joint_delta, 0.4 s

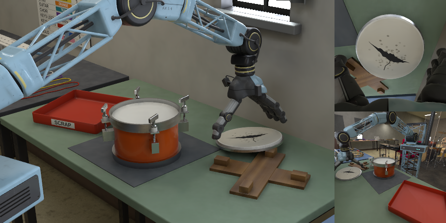R joints 13 65 -5 53 -1 62 12, 916 -261 852, -3 -10 -99, 89 -45 2, 152, tips 0 -120 155, 30 119 160, 0 119 160, -30 118 160. Torso joints 496. Camera -557 -876 1555, 79 49 -37, 51 -86 -3

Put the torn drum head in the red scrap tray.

R490521487491488494512500t500500500i500501500m500499500r500501499
